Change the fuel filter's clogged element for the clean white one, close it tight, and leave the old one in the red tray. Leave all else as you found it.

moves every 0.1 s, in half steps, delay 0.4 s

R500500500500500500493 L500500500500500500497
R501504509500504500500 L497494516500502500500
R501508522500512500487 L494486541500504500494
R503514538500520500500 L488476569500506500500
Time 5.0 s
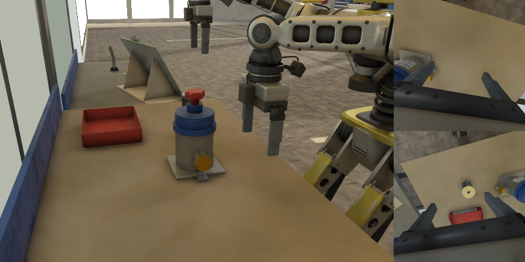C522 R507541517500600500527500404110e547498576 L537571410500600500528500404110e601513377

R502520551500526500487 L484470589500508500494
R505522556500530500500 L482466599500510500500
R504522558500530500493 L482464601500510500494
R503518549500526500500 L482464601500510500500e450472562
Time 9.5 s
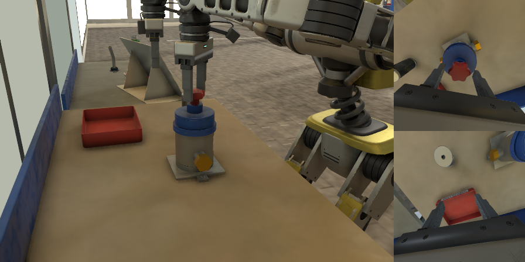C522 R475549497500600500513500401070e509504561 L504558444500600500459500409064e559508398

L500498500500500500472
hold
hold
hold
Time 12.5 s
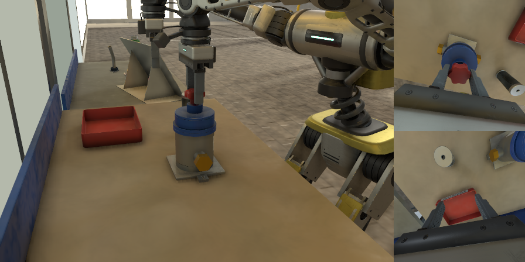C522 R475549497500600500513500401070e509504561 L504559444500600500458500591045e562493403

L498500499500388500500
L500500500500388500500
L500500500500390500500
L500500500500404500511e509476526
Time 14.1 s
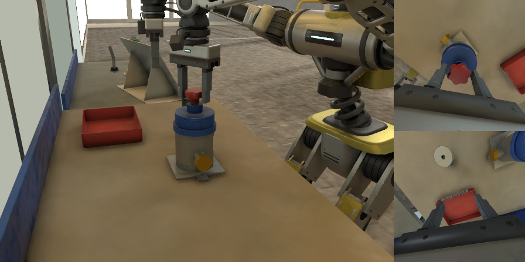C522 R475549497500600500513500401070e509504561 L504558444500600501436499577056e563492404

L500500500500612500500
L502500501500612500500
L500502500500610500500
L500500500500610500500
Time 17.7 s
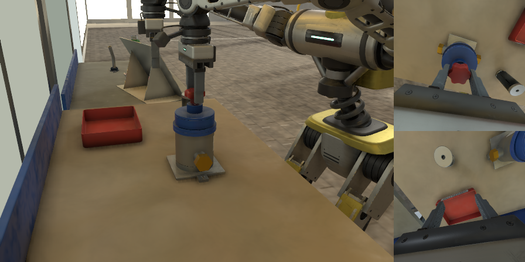C522 R475549498500600500513500401070e509504561 L504558444500600500458500591045e562493403

L500500500500390500500
L500500500500388500500e507474525
L500500500500388500500
L500500500500396500500
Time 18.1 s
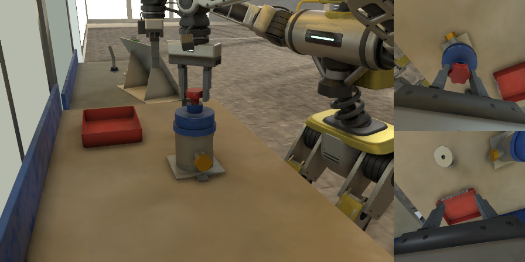C522 R475549498500600500513500401070e509504561 L504558444500600500404500529045e563489406

L500500500500436500500
L500500500500478500500
hold
hold
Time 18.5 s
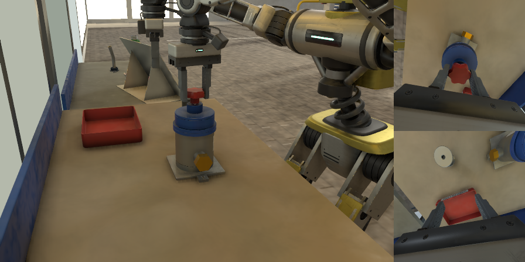C522 R475549497500600500513500401070e509504561 L504558444500600501419500441045e565483412

L500500500500546500511
L500500500500594500500
L500500500500610500500
L500502500499610502500
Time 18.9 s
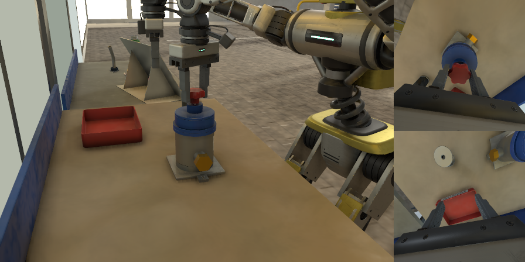C522 R475549497500600500513500401070e509504561 L504558444500600501425500434045e565483413

L498500499499610502500
L500500500500612500500
L500500500500612500500
L500500500500610500500
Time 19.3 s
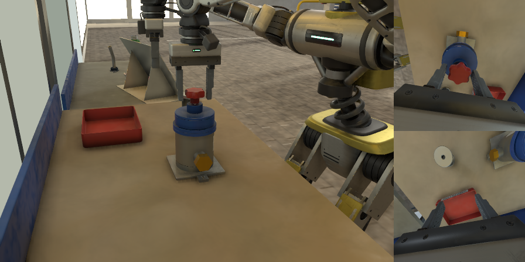C522 R475549497500600500513500401070e509504561 L504558444500600500400500493056e564486409

L500500500500610500500e495516489
L500500500500610500500
L500500500500610500500
L500502500500610500500
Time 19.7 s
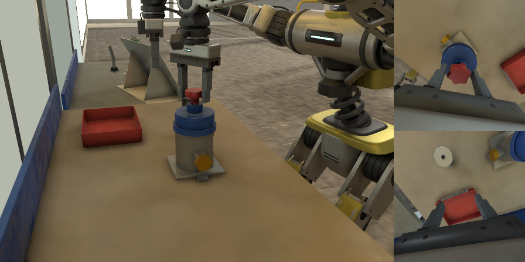C522 R475549497500600500513500401070e509504561 L504558444500600500428500570056e563491405

L500500500500612500500
L500500500500612500500
L500500500500610500500
L500500500500610500500
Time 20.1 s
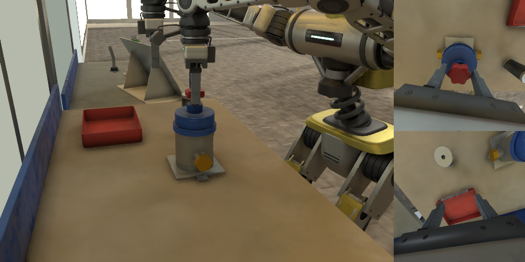C522 R475549497500600500513500401070e509504561 L504558444500600500503500600056e562495402

L500500500500610500500e499510494
L500500500500612500500
L500500500500612500500
L500500500500610500500
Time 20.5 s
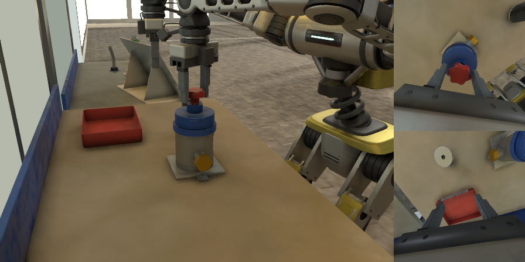C522 R475549497500600500513500401070e509504561 L504558444500600500576500565056e561499400

L500500500500610500500
L500500500500612500500
L500500500500612500500
L500502500500610500500
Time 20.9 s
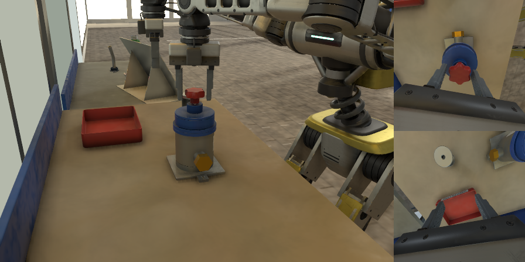C522 R475549497500600500513500401070e509503561 L504558444500600500599500487056e560502399

L500500500500610500500
L500500500500596500481e500504500
L500500500500518500500
L500500500500434500500
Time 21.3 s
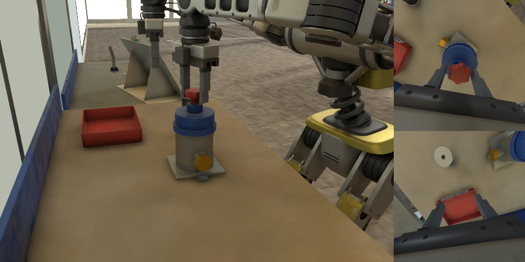C522 R475549497500600500513500401070e509504561 L504558444500600500547500412056e559507398

L500500500500396500500
L500500500500390500500
L500500500500388500500
L500500500500388500500
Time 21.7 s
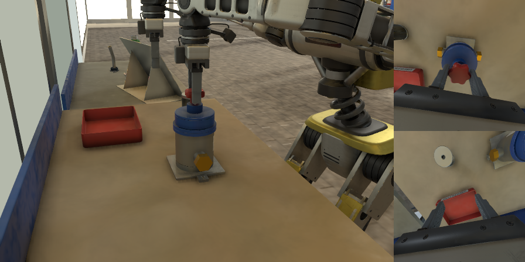C522 R475549498500600500513500401070e509504561 L504558444500600500524500403045e559507398

L500500500500390500500e504480505
L500500500500390500500
L500500500500388500500
L499500502500388500500
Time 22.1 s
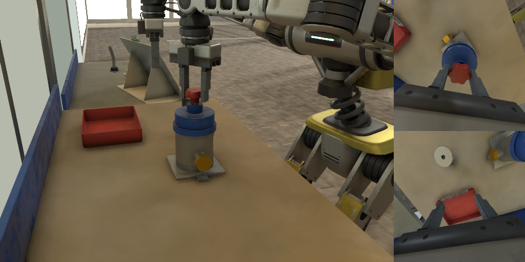C522 R475549497500600500513500401070e509504561 L504558444500600500592500461045e560504398

L499500502500390500500
L499500502500390500500
L499500502500388500500e504482508
L499500502502388501500
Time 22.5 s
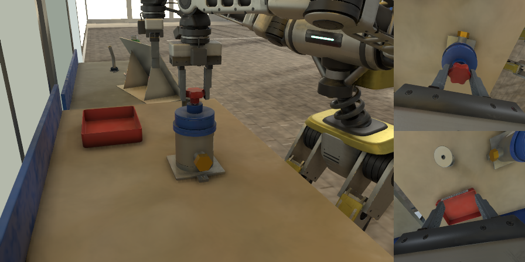C522 R475549497500600500513500401070e509504561 L504558444500600500594500533045e560501399

L499500502502388501500
L499500502501390498500e506478512
L499500502502390501500
L498500499502388501500
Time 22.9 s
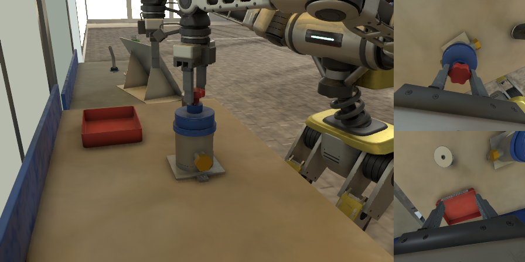C522 R475549497500600500513500401070e509504561 L504558444500600500539500592045e561498400

L498500499502388501500
L498500499502390501500
L498500499502390501500
L500500500502388501500
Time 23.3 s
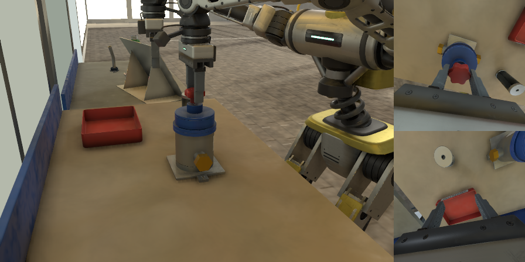C522 R475549498500600500513500401070e509504561 L504558444500600500458500591045e562493403

L500500500500388500500e508476520
L500500500500388500500
L500500500500390500500
L500500500500406500510
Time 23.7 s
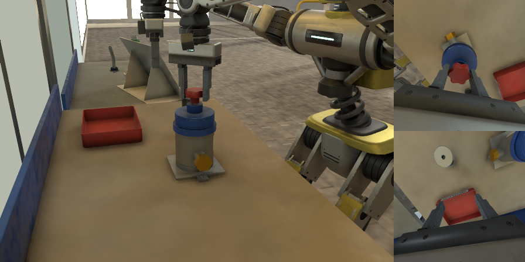C522 R475549498500600500513500401070e509504561 L504558444500600500404500529045e563489406

L500500500500482500500
L500500500500564500500
L498500499500604500500
L498500499502610501500
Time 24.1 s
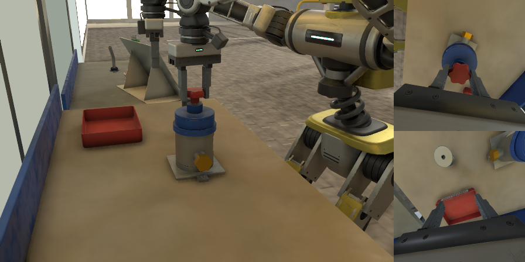C522 R475549498500600500513500401070e509504561 L504558444500600500413500450045e565485410

L500500500500610500500
L500500500499612502500
L500500500499612502500e497516486
L500500500500610500500
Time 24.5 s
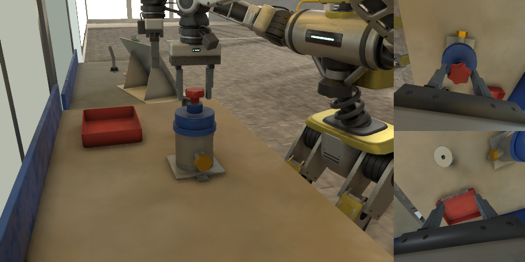C522 R475549497500600500513500401070e509504561 L503558444500600501400500503055e564488407

L500500500500610500500
L500500500500610500500
L500500500500612500500
L500500500500612500500
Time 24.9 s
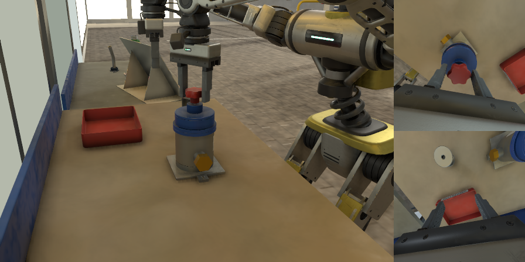C522 R475549498500600500513500401070e509504561 L504558444500600500436500576055e563492404

L500502500500610500500e496514492
L500500500500610500500
L500500500500610500500
L500500500500610500500
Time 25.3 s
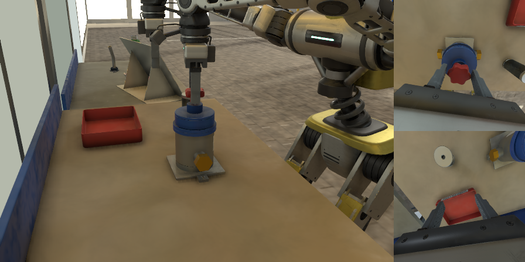C522 R475549498500600500513500401070e509504561 L504558444500600500504500600055e562496402

L500500500500612500500
L500500500500612500500
L500500500500610500500
L500500500500610500500
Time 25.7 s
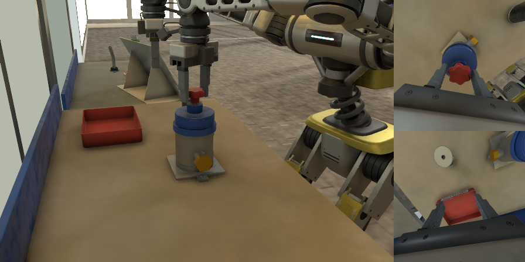C522 R475549498500600500513500401070e509504561 L504558444500600500576500565055e561499400

L500502500500612500500e499508497
L500500500500612500500
L500500500500610500500
L500500500500610500500
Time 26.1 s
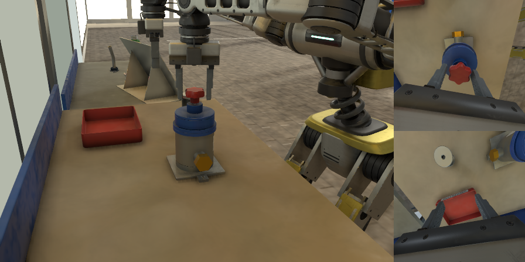C522 R475549497500600500513500401070e509504561 L504558444500600500597500476055e560504398

L500500500500610500500
L500500500500604500500
L500500500500564500500
L500500500500522500500
